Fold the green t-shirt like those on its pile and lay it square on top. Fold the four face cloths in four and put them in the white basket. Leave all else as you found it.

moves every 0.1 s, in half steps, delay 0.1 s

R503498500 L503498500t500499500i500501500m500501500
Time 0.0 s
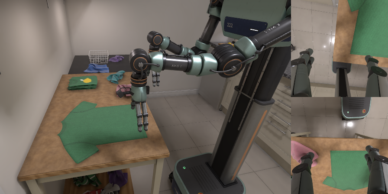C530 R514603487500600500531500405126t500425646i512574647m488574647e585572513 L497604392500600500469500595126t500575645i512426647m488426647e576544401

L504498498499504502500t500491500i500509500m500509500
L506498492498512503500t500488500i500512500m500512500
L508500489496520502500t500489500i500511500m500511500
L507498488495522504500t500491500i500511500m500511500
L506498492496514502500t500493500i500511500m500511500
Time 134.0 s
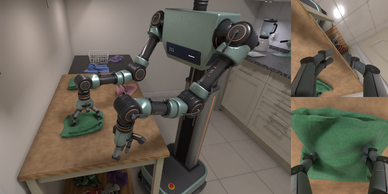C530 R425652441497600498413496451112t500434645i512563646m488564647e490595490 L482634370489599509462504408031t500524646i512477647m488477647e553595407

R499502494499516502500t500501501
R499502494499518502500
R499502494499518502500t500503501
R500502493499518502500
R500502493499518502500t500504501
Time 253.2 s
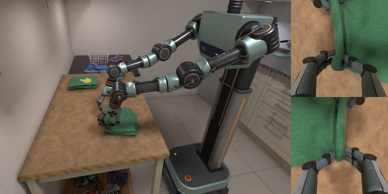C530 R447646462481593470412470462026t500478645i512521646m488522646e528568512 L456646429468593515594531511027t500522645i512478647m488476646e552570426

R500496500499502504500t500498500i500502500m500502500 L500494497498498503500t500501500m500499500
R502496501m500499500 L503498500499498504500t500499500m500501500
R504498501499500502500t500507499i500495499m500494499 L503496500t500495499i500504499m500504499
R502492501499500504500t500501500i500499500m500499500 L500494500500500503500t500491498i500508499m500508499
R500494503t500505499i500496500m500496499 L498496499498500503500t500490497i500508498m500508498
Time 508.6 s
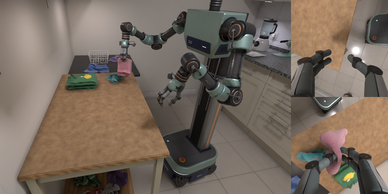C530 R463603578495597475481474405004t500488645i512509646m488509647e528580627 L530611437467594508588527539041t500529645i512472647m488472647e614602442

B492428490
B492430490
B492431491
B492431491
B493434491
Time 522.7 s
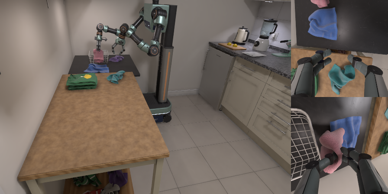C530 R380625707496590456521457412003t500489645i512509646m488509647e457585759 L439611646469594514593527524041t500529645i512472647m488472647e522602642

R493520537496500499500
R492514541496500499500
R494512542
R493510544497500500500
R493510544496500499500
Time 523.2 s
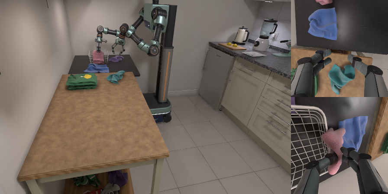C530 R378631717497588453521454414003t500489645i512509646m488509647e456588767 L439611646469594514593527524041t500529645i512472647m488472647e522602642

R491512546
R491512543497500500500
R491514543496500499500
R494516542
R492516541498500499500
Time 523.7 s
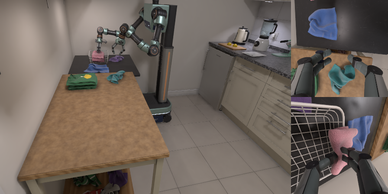C530 R375635729498586449520451415003t500489644i512509646m488509647e454589776 L439611646469594514593527524041t500529645i512472647m488472647e522602642

R492518541498500499500
R493520540
R494524538
R494526535
R494526535
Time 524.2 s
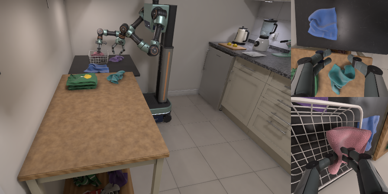C530 R373641739498586449520450416003t500489644i512509646m488509647e453589783 L439611646469594514593527524041t500529645i512472647m488472647e522602642

R494524535
R494524532502500501500
R492524534503502502500
R495524534504502501500
R497520528504500501500
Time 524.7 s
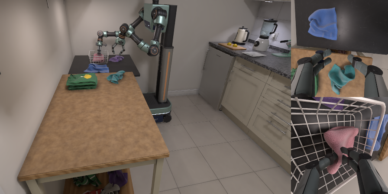C530 R370649749497587450520451415003t500489644i512509646m488509647e451587788 L439611646469594514593527524041t500529645i512472647m488472647e522602642

R499514519
R500506510502500501500
hold
R502498501
hold
hold
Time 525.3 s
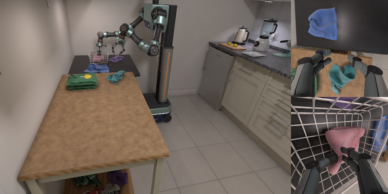C530 R370652752497587452520453414003t500489644i512509646m488509647e449586789 L439611646469594514593527524041t500529645i512472647m488472647e522602642

R500500503
R500504507
R499508512503498500500
R499510514
R498512516503500500500
R498514516503500500500
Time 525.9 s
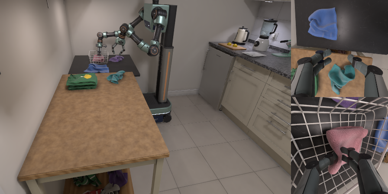C530 R369654754498588453521454414003t500489644i512509646m488509647e448584789 L439611646469594514593527524041t500529645i512472647m488472647e522602642

R498512516506498499500
R499512514506498499500
R500508510
R501506508503500500500
R501502506
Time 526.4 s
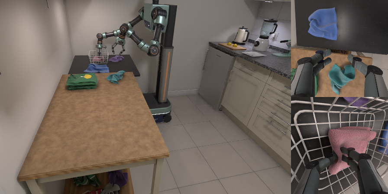C530 R368658758499590455521457412003t500489645i512509646m488509647e444580789 L439611646469594514593527524041t500529645i512472647m488472647e522602642

hold
hold
hold
R504498501504500501500t500522488i500483492m500481490
R504498501506500502500t500506496i500497497m500496496
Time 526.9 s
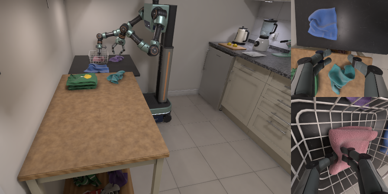C530 R368659759499590457521458412003t500489645i512509646m488509647e443579789 L439611646469594514593527524041t500529645i512472647m488472647e522602642

R504498501506500502500t500488500i500514500m500513499
R503496502507500500500t500481501i500519501m500519500
R503496500507500500500t500480501i500520500m500521500
R502496501508500503500t500483501i500514501m500514501
R503498502508500503500t500488500i500505500m500505500
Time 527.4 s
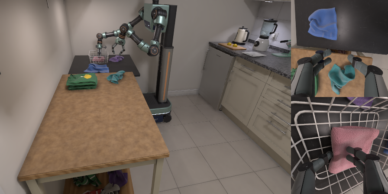C530 R368659759498593463521464409038t500471645i512527646m488527646e445581788 L439611646469594514593527524041t500529645i512472647m488472647e522602642

R503498502506500502500
R504498501506500502500i500498500m500499500
R504498501507500500500t500498500
R502498501507500500500t500500501i500499500
R502498501506500502500t500503500
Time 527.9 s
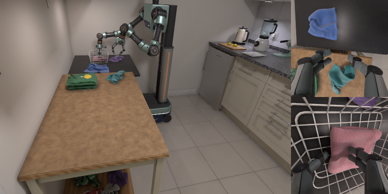C530 R368659759497595469522471407049t500463645i512529647m488530647e447583786 L439611646469594514593527524041t500529645i512472647m488472647e522602642

R503496500t500506500
hold
Rt500504500
hold
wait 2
R503482500t500505500i500495500m500495500 L489506505t500496500i500505500m500505500
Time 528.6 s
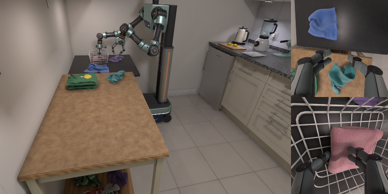C530 R368659759496596471522473406042t500470645i512529647m488529647e447584786 L439611646469594514593527524041t500529645i512472647m488472647e522602642

R503462500 L475516511500500497500
R503442500t500505500i500495500m500495500 L457524518499500494500t500499500i500501500m500501500
R504428498t500505499i500496499m500496499 L445528524500500493500t500493499i500506499m500505499
R505422494500508497500t500515495i500488497m500488497 L444526526499500494500t500499500i500501500m500501500
R505422486501518496500t500504499i500496499m500496499 L445522524499500494500t500494499i500505499m500505499
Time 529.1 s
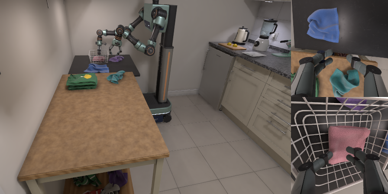C530 R368647759496596471522473406032t500475645i512524646m488524646e450586787 L430617650473595514594523524034t500526645i512475647m488475646e512604654

R508428479500524493500t500497501i500502501m500502501 L445518524499500494500t500501500i500499500m500499500
R512440474500528493500 L447516525499500494500
R510458473500530493500m500504501 L454512526501500496500t500502501m500498501
R510474473499532492500 L459508522500498497500
R507484473499532492500 L466506520500498497500
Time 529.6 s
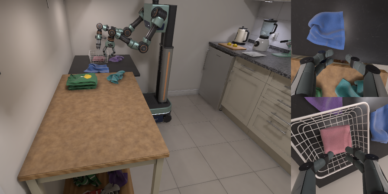C530 R370630753495596473498473404029t500476645i512523647m488523646e451587784 L415622657479597514596518523030t500524645i512477646m488477646e498600666

R506486472500532493500 L469506519500500497500
R504488468500530493500 L471504519500500497500
R504488468500532493500 L473504517500500497500
R504492468500532493500 L475504517501500496500
R504492468500532493500 L475504517
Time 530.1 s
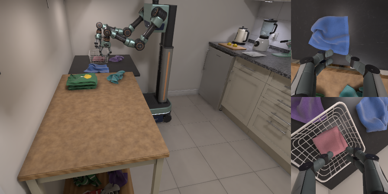C530 R371627745494596474468474409030t500476645i512523647m488523646e451586778 L406624662482597514596514524031t500524646i512477646m488476647e489595671

R504494468500532493500 L475504517501500498500
R506496468500532493500 L477504518500500497500
R508498466499532494500 L477504518
R506498465499532494500 L477504518
R506498468500530493500 L478504516
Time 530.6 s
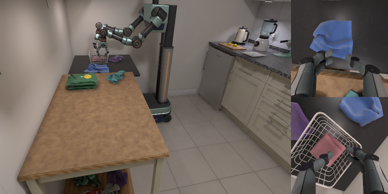C530 R371627736493597477439477424030t500476645i512523647m488523646e451585771 L399626667485598514597511524031t500524646i512477646m488476647e483591674

R508500466499532492500 L481504516
R508502466500532493500 L480504517
R507502463500532493500 L480504517
R507504463499532494500 L481504516
R508506461499532494500 L484504515
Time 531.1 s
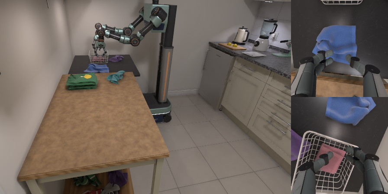C530 R373627726493598479418482446030t500476645i512523647m488523646e452583764 L392628672485598514596511524031t500524646i512477646m488476647e479586675

R508506461500532493500 L483504517
R507506463500530493500 L484504515
R508506469499526494500 L488504513
R505504479500518497500 L494500508
R505500489500508497500 L498498506
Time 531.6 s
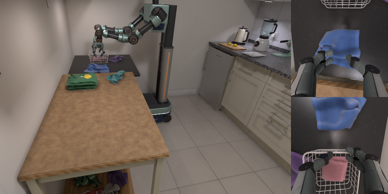C530 R374630716493598481405488472030t500476645i512523647m488523646e452580757 L387630676485598514596511524031t500524646i512477646m488476647e475583677

hold
R503498502500500500500
L503498500
hold
hold
R503498500 B497503500
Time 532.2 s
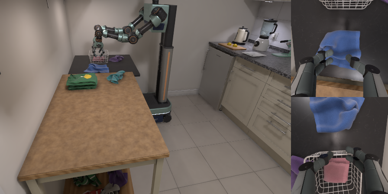C530 R374630715494598481404489475030t500476645i512523647m488523646e452579756 L387630676485598514596511524031t500524646i512477646m488476647e475582677

B490513500
B480525499
B471535499
B467539500
B468537500
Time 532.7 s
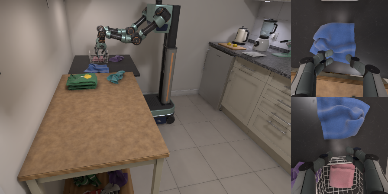C530 R386630706494598481404489476030t500476645i512523647m488523646e462579749 L398630668485598514597511524031t500524646i512477646m488476647e484582670

B475529500
L492502507 B485518499
hold
hold
hold
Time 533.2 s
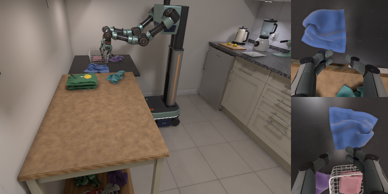C530 R398630698494598481404489476030t500476645i512523647m488523646e476579739 L411630659485598514597511524031t500524646i512477646m488476647e498582659

L504496501500500500500
hold
hold
hold
hold
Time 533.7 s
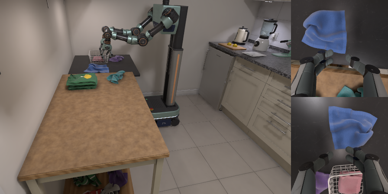C530 R398630698494598481404489476030t500476645i512523647m488523646e475579739 L410630659485598514597511524031t500524646i512477646m488476647e498582660

hold
hold
R504500501 L504500501
R504512501e497510500 L504512501e497512498
R503528500e496528499 L503528500e497528498
